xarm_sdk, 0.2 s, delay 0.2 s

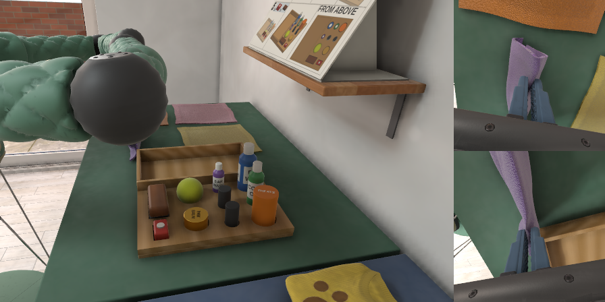R 550 15 111, -1 -1 -100, 100 -6 0, 6. L 560 193 110, 0 0 -100, 100 -6 0, 7. Base. Camera 587 -893 460, 24 86 -44, 97 -25 4
right.set_servo_cartesian([549.7, 15.1, 111.1, -179.7, 0.4, 86.7])
right.set_gripper_position(47)
left.set_servo_cartesian([560.2, 192.9, 109.6, -179.9, 0.3, 86.7])
left.set_gripper_position(51)
base.move(0.0, 0.0, 0.0)

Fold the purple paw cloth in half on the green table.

right.set_servo_cartesian([582.6, 14.4, 99.8, -179.7, 0.4, 86.7])
right.set_gripper_position(54)
left.set_servo_cartesian([593.5, 193.0, 99.1, -180.2, 0.0, 86.7])
left.set_gripper_position(59)
